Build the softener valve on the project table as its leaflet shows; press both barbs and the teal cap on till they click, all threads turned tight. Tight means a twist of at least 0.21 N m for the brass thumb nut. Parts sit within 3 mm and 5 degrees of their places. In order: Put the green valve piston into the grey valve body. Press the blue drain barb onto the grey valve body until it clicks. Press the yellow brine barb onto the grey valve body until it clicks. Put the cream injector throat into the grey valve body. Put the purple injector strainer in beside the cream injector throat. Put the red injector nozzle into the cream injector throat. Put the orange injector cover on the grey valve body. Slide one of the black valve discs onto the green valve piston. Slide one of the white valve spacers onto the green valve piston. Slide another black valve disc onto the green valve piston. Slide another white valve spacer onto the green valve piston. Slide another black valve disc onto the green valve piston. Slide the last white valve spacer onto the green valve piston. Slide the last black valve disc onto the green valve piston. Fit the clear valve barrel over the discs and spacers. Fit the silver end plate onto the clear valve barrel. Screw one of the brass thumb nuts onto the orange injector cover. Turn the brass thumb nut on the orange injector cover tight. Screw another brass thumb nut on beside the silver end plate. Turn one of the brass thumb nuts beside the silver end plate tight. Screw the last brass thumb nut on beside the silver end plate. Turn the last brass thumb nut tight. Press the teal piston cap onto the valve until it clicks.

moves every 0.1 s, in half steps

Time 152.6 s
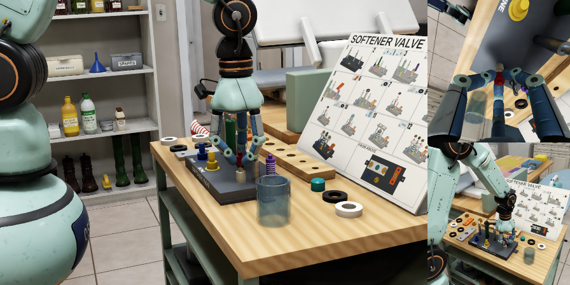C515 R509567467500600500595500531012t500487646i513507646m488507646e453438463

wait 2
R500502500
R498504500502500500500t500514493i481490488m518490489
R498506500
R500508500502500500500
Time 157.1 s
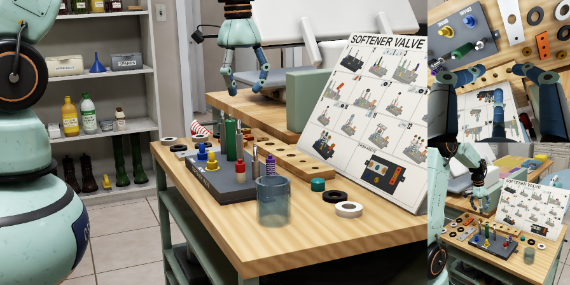C515 R513544526499600500551500586050t500467646i529517647m472516646e451439480

R507524602500464500500
R507528602500464498500
R507530598502464498500
R505532596502466500500
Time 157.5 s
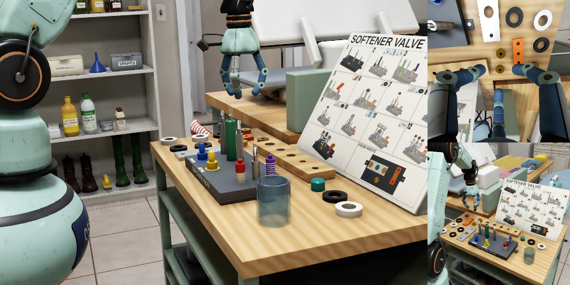C515 R514549546500600499529501596050t500467646i529517647m472516646e458448493

R505540590502472500500
R506558570502482498500
R505574544502490498500
R501582522
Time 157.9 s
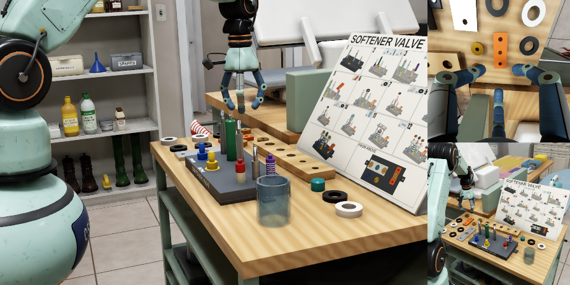C515 R515564562500600500513500599050t500467646i529517647m472516646e463459505

R500578506
R500558500
R500538498
R500520498
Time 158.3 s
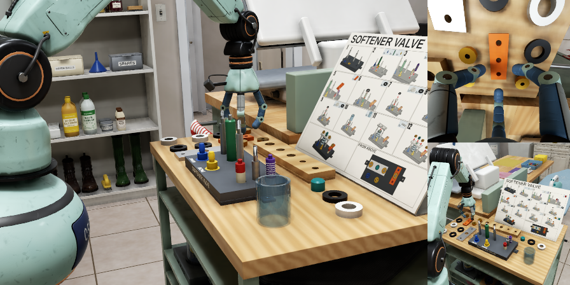C515 R515575562500600500513500599050t500467646i529517647m472516646e467465509

hold
R500500500
hold
R500502500
R502512500
R502522500
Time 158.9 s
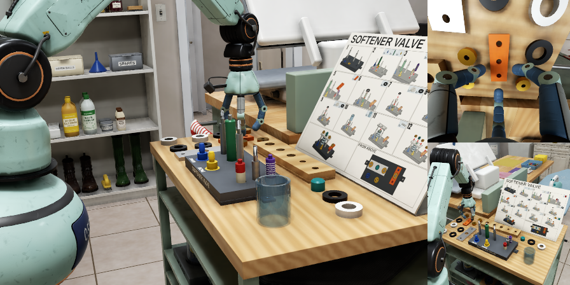C515 R516577562500600500514500599050t500467646i529517647m472516646e467465509

R502526502
R502522500
R500512500
hold
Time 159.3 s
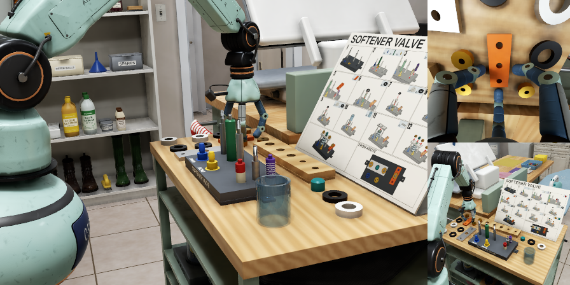C515 R516581562500600500514500599050t500467646i529517646m472516646e469468510

hold
Rt500505500i495497500m505498500
Rt500511500i490494500m510494500
Rt500501500i497498500m502499500
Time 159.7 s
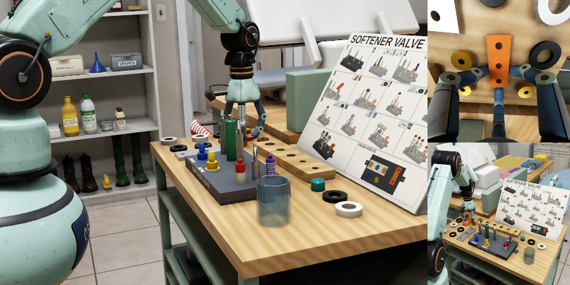C515 R516581562500600500514500599037t500474647i524514647m477513647e468468510

Rt500506498i492495497m508495497
Rt500510496i487492494m513492494
Rt500514495i484491493m516491493
R500498500
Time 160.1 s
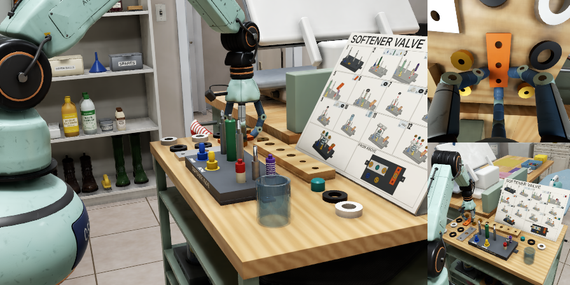C515 R516581562500600500514500599033t500475646i521512645m479512645e468468510

R500484500t500507498i491494497m509495497
R500466500
R500442500i491494496
R500420500t500508497
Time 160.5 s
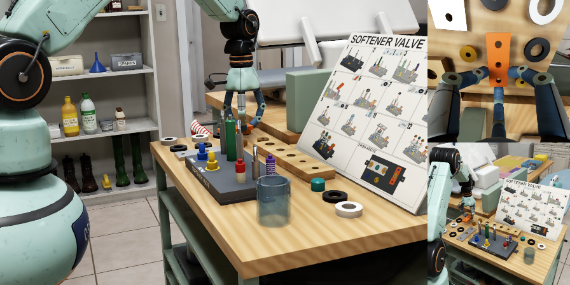C515 R516571562501600500513500599033t500474646i522512646m479512646e467464508

R500406492
R503400480
R503414456
R504436430498502502500t500509496i489493495m510494495
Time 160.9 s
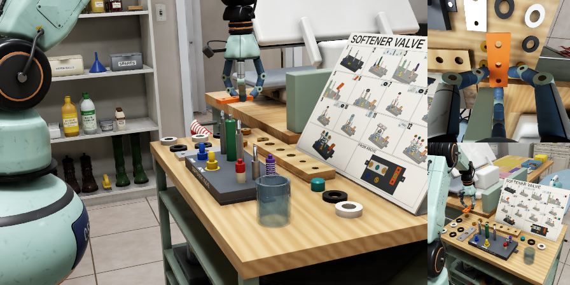C515 R516552555501600500514500599033t500475646i521512646m479512646e461454501

R507452410t500511496i487492494m512493494
R509464400500502500500t500512495i486491493m513492493
R509468396500504500500m513493494
R507470394
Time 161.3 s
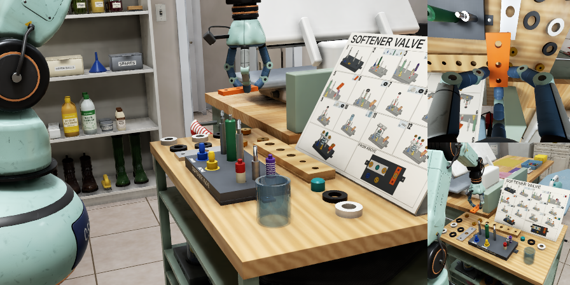C515 R518544533500600501516499599032t500475646i521512646m480512645e456445487

R507480394
R507490392498502500500
R507496388498504500500
R507498388
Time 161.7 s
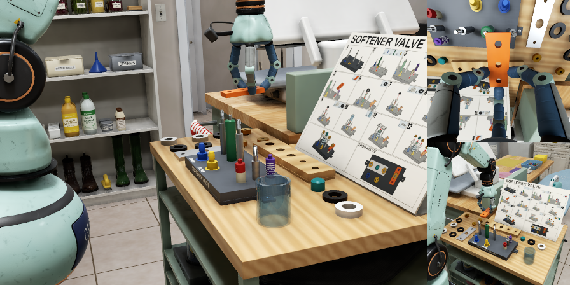C515 R519542509501600501518499598032t500475646i521512646m480512645e451439476

R509498388498502502500
R509500390498504500500
R507500392
R507502394498502500500
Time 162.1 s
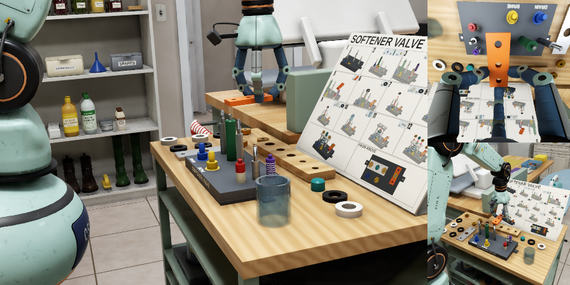C515 R521542485501600501519499598032t500475646i521512646m480512645e448436468

R507510408
R506524428498502500500
R503546456498502500500
R501560478
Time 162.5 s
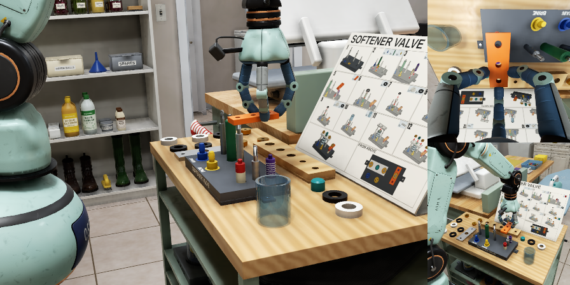C515 R522549472500600500521500598032t500475646i521512646m480512645e450437464

R500558492
R500542498
R500524500
R500512500
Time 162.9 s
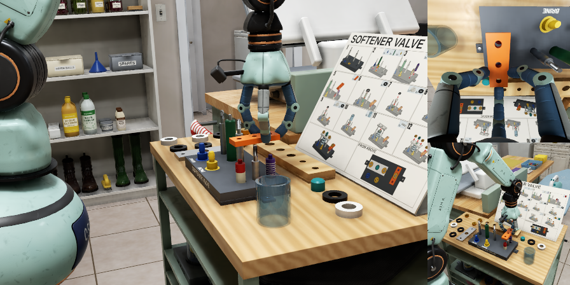C515 R522557471500600500521500598032t500475646i521512646m480512645e455439465

hold
hold
hold
R500502500500502502500
R502504502
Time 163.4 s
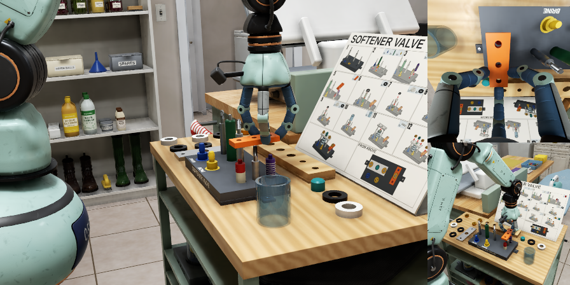C515 R522558471500600500521500598032t500475646i521512646m480512645e456440465

R504506504498502504500
R502508502m512492495
R500510500
R500510500
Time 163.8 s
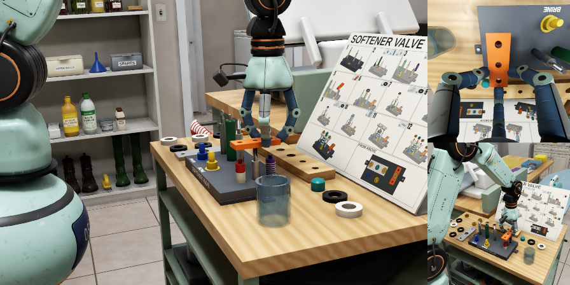C515 R523559471498600499522502598032t500475646i521512646m480512645e458441465

R500510500
R500510500
R500512500
R500510500
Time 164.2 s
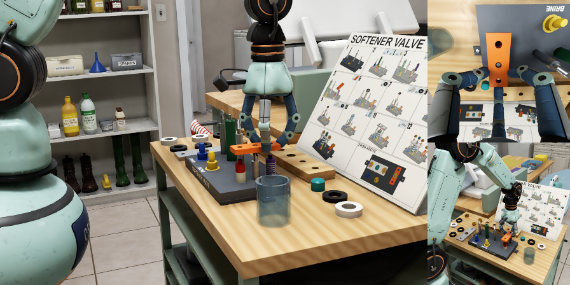C515 R523562471498600499522502598032t500475646i521512646m480512646e460442465

R500510500
R500510500
R500510500
R500510500
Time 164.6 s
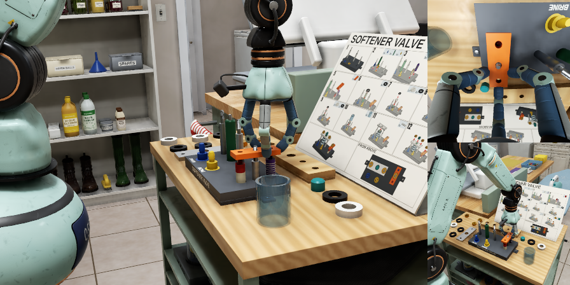C515 R523564471498600499522502598032t500475646i521512646m480512646e461442465

R500512500
R500512500
R500510500
R500510500
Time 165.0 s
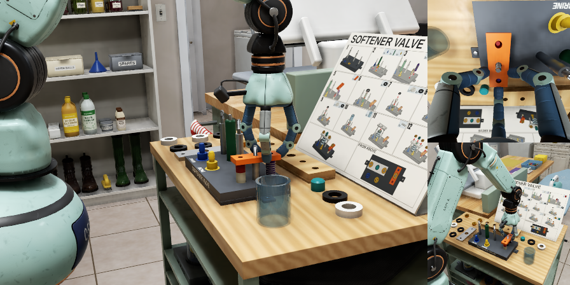C515 R523566471498600499522501598032t500475646i521512646m480511646e462443466

R500508500
R500500500
hold
hold
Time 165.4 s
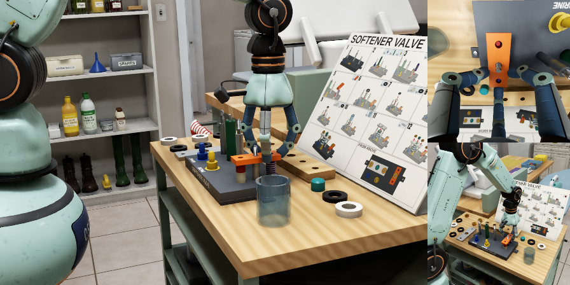C515 R523566471498600499522501598032t500475646i521512645m480511645e462443466

R500500500
hold
hold
R500500500500502500500t500508497i490493496m509495496
Rt500502499i497498499m503499499
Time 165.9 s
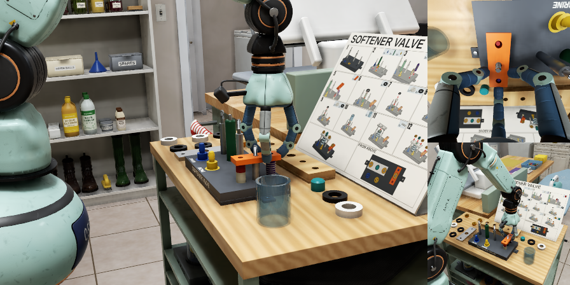C515 R523566471498600499523501597033t500475646i521512646m480512646e462443466

Rt500499500i501501500m499501500
R500498500t500497500i503502500m497502500
R500486500t500495500i504503500m494503500
R500470502t500491500i508504500m491505500
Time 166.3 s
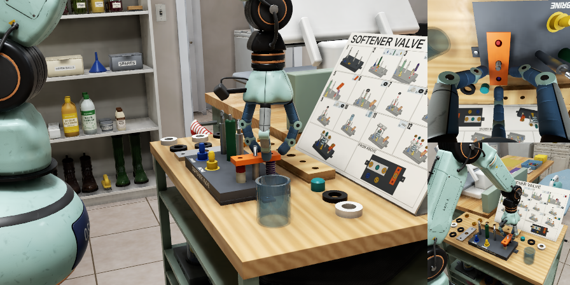C515 R523565471498600499523501597039t500471646i524514646m477513646e461443466

R498446506t500493501m493504501
R498426512
R495422530500496500500
R488432554500492500500m499501500
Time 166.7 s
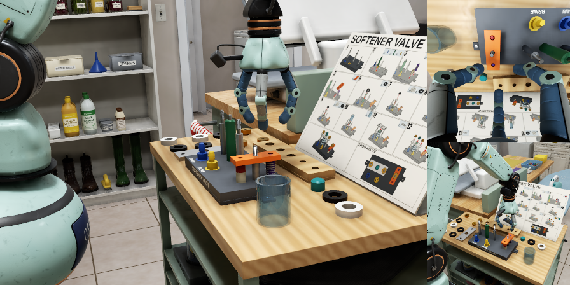C515 R522549476499600499521501598054t500464647i531517646m470517647e453438466

R484452578500488500500i500500501
R481474594502484500500
R479490601502484500500
R479498605502484500500
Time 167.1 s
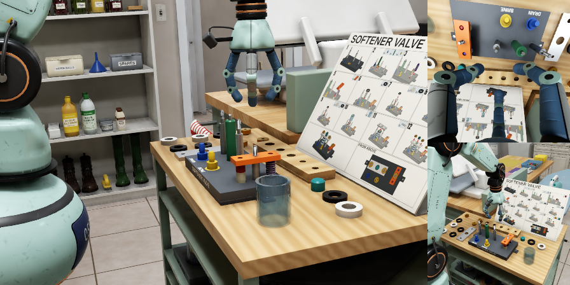C515 R517544497499600499510501599055t500464647i531517647m469518646e449437470

R477500605502484500500
R477502605502484500500
R479506601502484500500
R479514601502484500500
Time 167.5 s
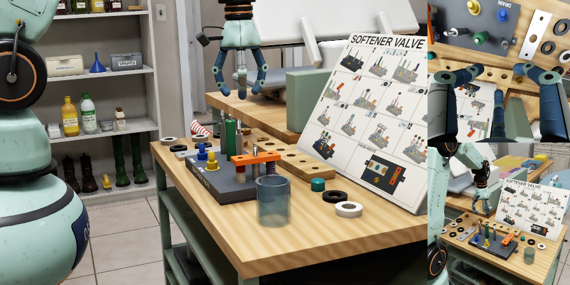C515 R512545519499600499498501600055t500464647i531517647m469518646e450438478

R479528599502484500500
R479544595502484500500
R479552589502484500500
R482554588502484500500
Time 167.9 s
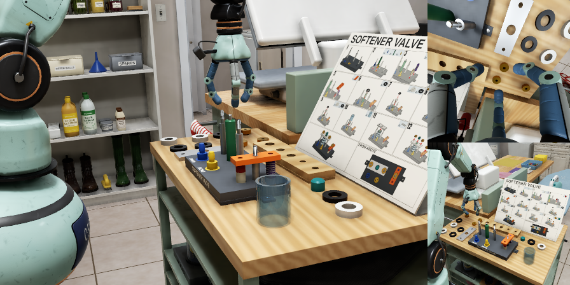C515 R508554540499600499485501599055t500464647i531517647m469518646e454444489

R481556590502484500500
R479558589502484500500
R479558589502484498500
R482556588502486498500
